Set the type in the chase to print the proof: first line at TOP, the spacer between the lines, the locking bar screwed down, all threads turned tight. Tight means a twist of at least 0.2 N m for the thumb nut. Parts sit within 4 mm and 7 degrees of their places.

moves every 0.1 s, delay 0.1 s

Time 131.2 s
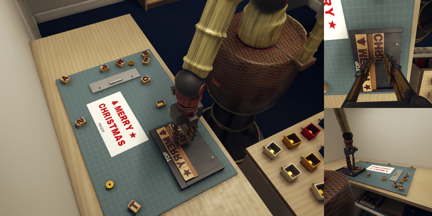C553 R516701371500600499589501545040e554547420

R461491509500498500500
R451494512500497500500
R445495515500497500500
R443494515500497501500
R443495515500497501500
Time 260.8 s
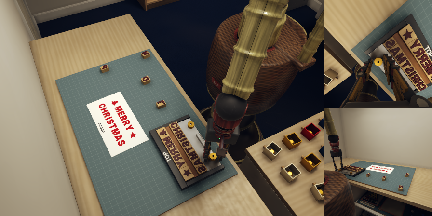C553 R543706355500600499401500515034e567550410

hold
hold
hold
R500498502
R500498503
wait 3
R500498501500489500500
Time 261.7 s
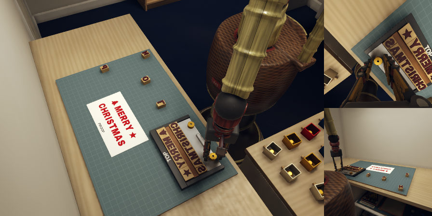C553 R543706355500600499401500516034e567550411

R500498501500475500500
R500498501500461500500
R500498501500450500500
R500498501500445500500
R501499502500444500500
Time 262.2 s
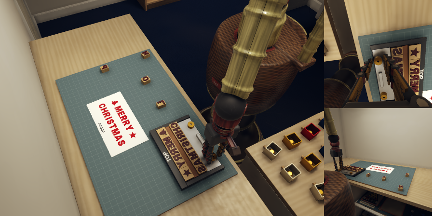C553 R543706355500600499411500455034e567550411

R501499502500444500500
R500498501500443500500
R500498501500443500500
R500498501500444500500
R501498502499444500500
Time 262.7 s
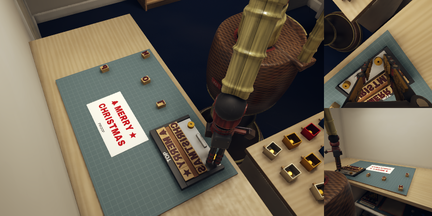C553 R543706355500600500493500400034e567550410

R500498501499444500500
R500499502500444500500
R500499501500444500500
R500498501500443500500
R500498501500443501500
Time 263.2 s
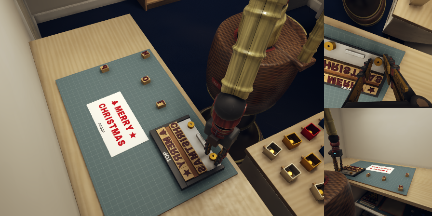C553 R543706355500600499581499442034e567550410

R501498501500444501500
R501498502500444500500
R500498501500444500500
R500498501499444500500
R500499501500444500500
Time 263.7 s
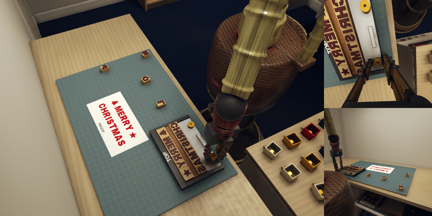C553 R543706355500600500592500540034e567550410

R500499502500444500500
R501498501500443500500
R501498501499443500500
R500498501499444500500
R500498502500444500500
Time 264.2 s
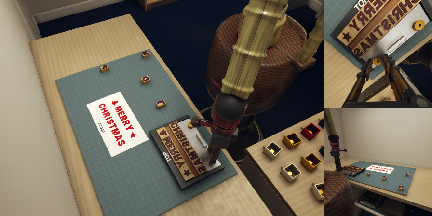C553 R543706355500600499513501599034e567550411

R500498501500444501500
R501498501500445501500
R501498501500455500500
R500498501500467500486
R500499502500482500500
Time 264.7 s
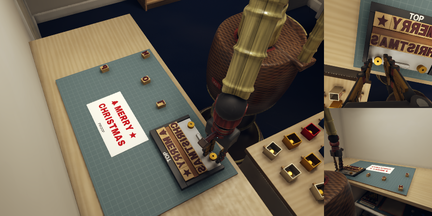C553 R543706355500600500429500571034e567550411

hold
hold
hold
R500498501
hold
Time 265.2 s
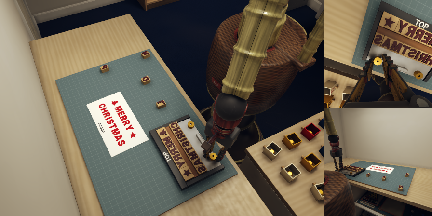C553 R543706355500600500422500563027e567550410

hold
hold
R499498501499500500495
hold
hold
hold
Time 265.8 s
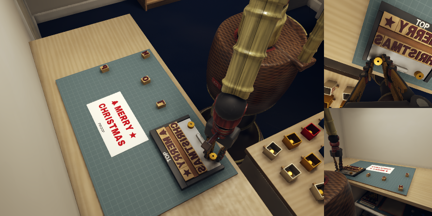C553 R543706355500600499422501563024e567550411

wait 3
R499498501500512500500
R499498501500525500500
R499498502500540500500
R499498502500550500500
R499498502500556500500
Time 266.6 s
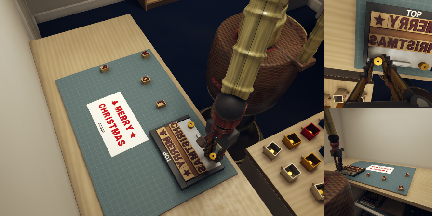C553 R543706355500600499447501585024e567550411

R499498502500557500500
R499498502501557500500
R499498503501557500500
R500498503501558501500
R500498503500558501500
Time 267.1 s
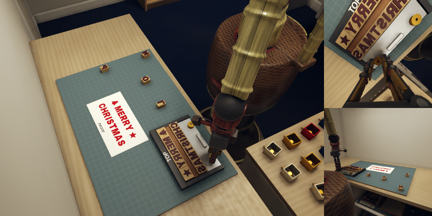C553 R543706355501600499544501590024e567550410

R500498503500557500500
R500498503500557499500
R501498503501557499500
R501498503501557500500
R501498503501558500500
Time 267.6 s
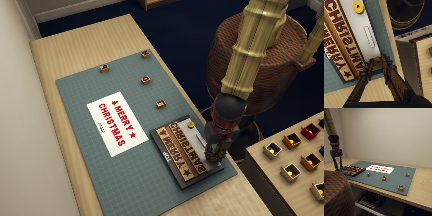C553 R543706355500600499600500509024e567550411

R501498503500558499500
R501498503500557499500
R501498503500557500500
R501498503500557500500
R501498502500558499500
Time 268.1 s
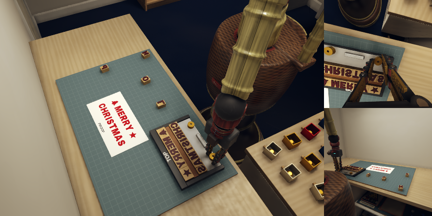C553 R543706355500600499559500419024e567550410

R501498502500558499500
R501498502500557500500
R501498502500557500500
R501498502500557500500
R501498502500557500500
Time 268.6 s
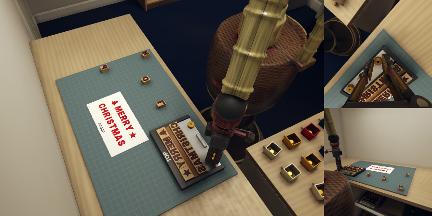C553 R543706355500600499470499405024e567550410

R501498502500556500500
R501498502500556499500
R500498502500555499500
R500498502500545500500
R500498502500533500510
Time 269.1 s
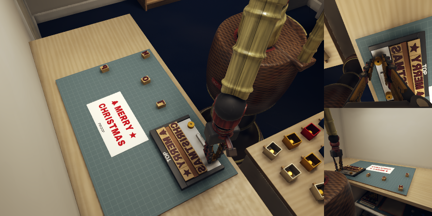C553 R543706355500600499403500477024e567550410

R500498502500518500500
hold
hold
hold
hold
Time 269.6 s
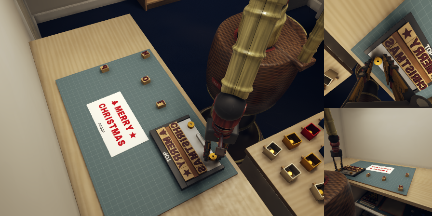C553 R543706355500600499401500517034e567550411

hold
hold
hold
R501498501500489500500
R501498501500476500500
R500499501500461500500
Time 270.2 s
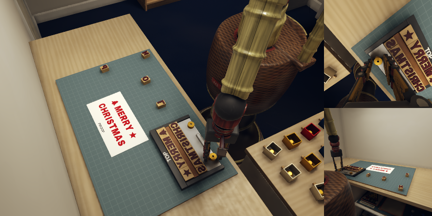C553 R543706355500600499400500506034e567550410

R500499502500450500500
R500498502500445500500
R500498501499444500500
R501498501499443500500
R501498502500443500500
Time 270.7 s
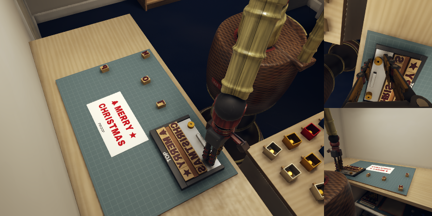C553 R543706355500600499435500424034e567550410

R500498501500444500500
R500498501500444500500
R500499501500444500500
R500498501499443500500
R500498501499443500500
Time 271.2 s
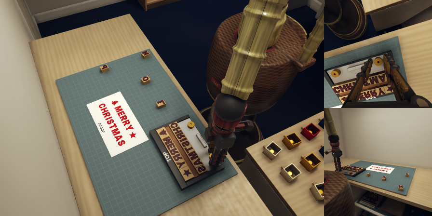C553 R543706355500600500532500405034e567551410

R500498502500444501500
R501499502500444501500
R501498501500444500500
R500498501500444500500
R500498501500443500500
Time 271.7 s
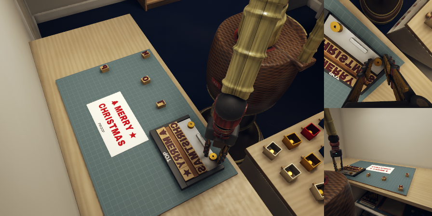C553 R543706355500600499598500478034e567550410

R500499501500443500500
R500498501500444500500
R500498501499444500500
R501498501499444500500
R501498502500444500500
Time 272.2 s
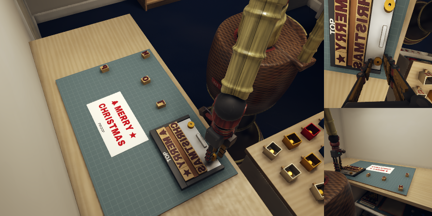C553 R543706355500600499569500572034e567551410

R500498501500443501500
R500498501500443501500
R500499501500444500500
R500498501500444500500
R500498502499446500500
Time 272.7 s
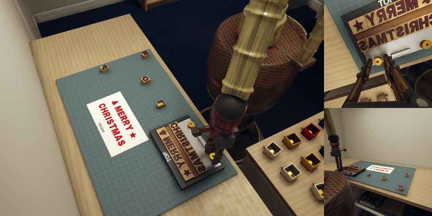C553 R543706355500600500474500596034e567551410

R501498502499455500500
R501498502500467500486
R500498501500482500500
hold
hold
